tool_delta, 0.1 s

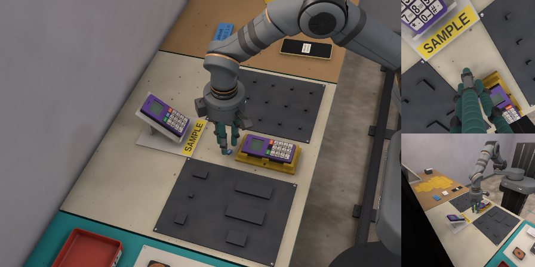R -3 1016 827, -1 100 0, 23 0 97, 28. Camera 1830, -5 76 65, 100 7 0

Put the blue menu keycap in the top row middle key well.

R500501505500500500500
